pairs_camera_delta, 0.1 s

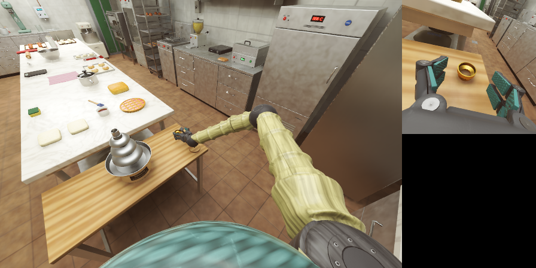R -167 -11 1162, -49 -24 84, 85 -37 38, 92. Camera 864, 0 -72 -69

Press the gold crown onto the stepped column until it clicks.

position x=-18 y=-6 z=+27 rotation rx=+0.0 ry=+0.1 rz=+0.0
